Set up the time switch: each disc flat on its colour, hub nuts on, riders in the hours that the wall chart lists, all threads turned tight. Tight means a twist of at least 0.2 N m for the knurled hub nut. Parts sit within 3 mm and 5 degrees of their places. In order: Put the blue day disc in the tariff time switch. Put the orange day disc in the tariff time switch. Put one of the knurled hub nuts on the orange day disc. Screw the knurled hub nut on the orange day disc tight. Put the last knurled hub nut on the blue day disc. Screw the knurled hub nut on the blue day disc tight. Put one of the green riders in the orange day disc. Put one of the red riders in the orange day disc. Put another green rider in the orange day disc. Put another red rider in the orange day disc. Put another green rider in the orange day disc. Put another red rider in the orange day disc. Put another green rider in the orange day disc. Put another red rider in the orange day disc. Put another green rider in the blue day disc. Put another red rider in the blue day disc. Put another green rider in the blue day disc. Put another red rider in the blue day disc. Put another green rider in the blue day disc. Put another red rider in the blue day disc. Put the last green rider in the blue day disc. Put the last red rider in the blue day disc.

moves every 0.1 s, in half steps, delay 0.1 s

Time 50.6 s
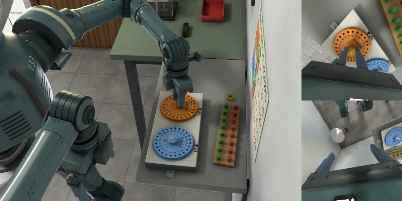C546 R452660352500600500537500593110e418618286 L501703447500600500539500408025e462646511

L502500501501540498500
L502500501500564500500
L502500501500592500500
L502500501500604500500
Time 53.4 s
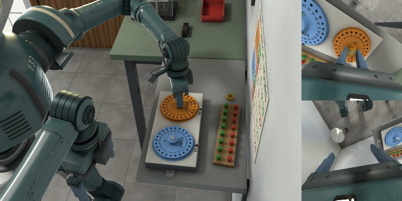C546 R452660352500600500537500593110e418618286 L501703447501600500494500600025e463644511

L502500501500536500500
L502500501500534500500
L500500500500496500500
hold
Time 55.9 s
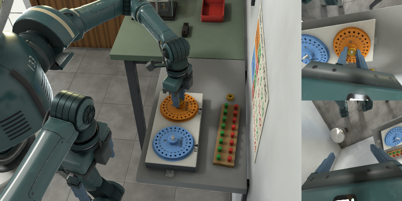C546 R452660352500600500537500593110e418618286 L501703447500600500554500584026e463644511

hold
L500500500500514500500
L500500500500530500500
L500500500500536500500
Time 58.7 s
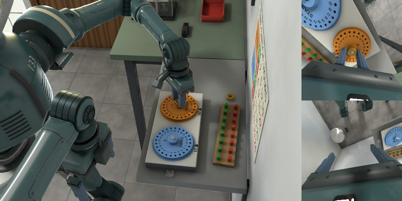C546 R452660352500600500537500593110e418618286 L501703447500600500450500586026e463644511

hold
hold
L500500500500516500500
L500500500500530500500
L500500500500534500500
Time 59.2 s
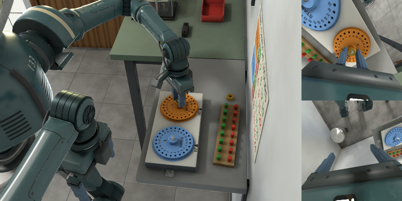C546 R452660352500600500537500593110e418618286 L501703447500600500457500590026e463644511

L500500500500534500500
L500500500500498500500
hold
hold
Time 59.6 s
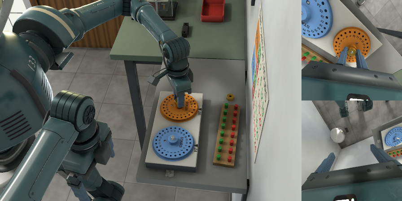C546 R452660352500600500537500593110e418618286 L501703447500600500467500594026e463644511

hold
hold
L500500500500508500500
L500500500500518500500
L500500500500526500500
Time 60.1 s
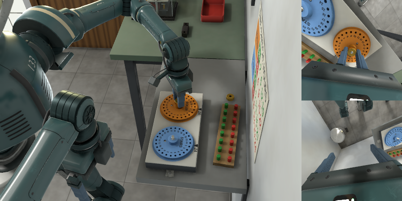C546 R452660352500600500537500593110e418618286 L501703447500600500466500594025e463644511

L500500500500526500500
L500500500500516500500
hold
hold
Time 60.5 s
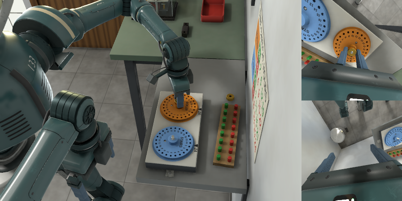C546 R452660352500600500537500593110e418618286 L501703447500600500481500598026e463644511

L500500500500516500500
L500500500500528500500
L500500500500520500500
hold
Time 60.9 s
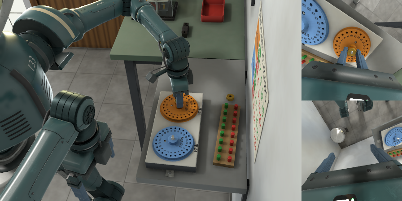C546 R452660352500600500537500593110e418618286 L501703447500600500491500600026e463644511

hold
L500500500500510500500
L500500500500520500500
L500500500500522500500
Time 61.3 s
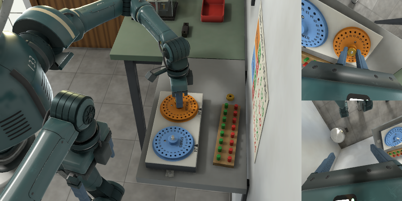C546 R452660352500600500537500593110e418618286 L501703447500600500499500600026e463644511

L500500500500522500500
L500500500500514500500
hold
hold
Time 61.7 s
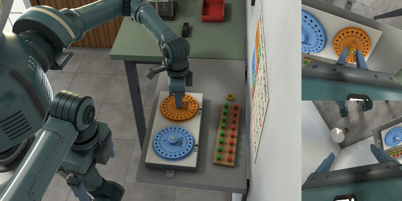C546 R452660352500600500537500593110e418618286 L501703447500600500511500599025e463644511

L500500500500512500500
L500500500500522500500
L500500500500526500500
L500500500500526500500
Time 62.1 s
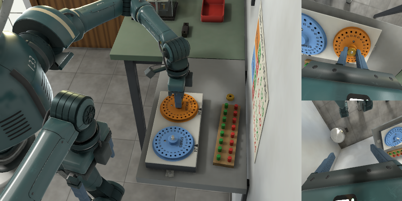C546 R452660352500600500537500593110e418618286 L501703447500600500520500598026e463644511

L497500501500518500500
hold
hold
L500500500500502500510
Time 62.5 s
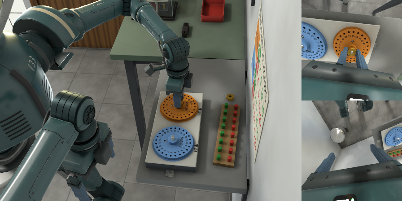C546 R452660352500600500537500593110e418618286 L501703447500600500530500595026e463644511

L500500500500502500507
hold
hold
L500500500500492500500
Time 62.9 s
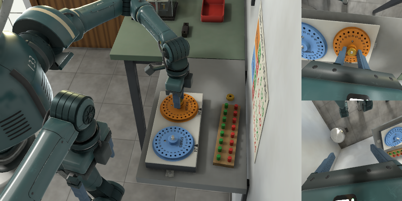C546 R452660352500600500537500593110e418618286 L501703447500600500531500595033e463644511

L500500500500454500500
L500500500500416500500
L500500500500398500500
L500500500500394500500
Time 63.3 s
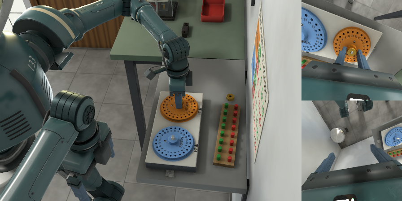C546 R452660352500600500537500593110e418618286 L501703447501600500498500600033e463645511

L500500500500394500500
L500500500500394500500e503494499
L500500500500394500500
L500500500500394500500
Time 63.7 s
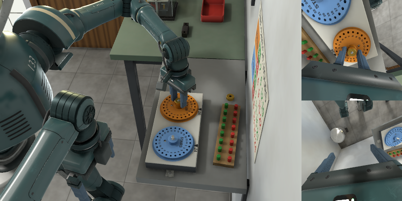C546 R452660352500600500537500593110e418619286 L501703447501600500420500560033e463645511

L500500500499394502500
L500500500500394500500
L500500500500394500500
L500500500500396500500
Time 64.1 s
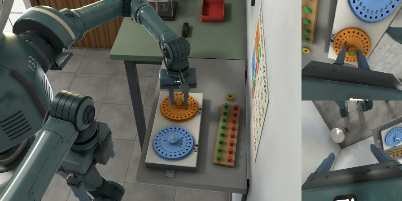C546 R452660352500600500537500593110e418619286 L501703447500600500401500484033e463645511

L500500500500396500500
L500500500500394500500
L500500500500394500500
L500500500500394500500
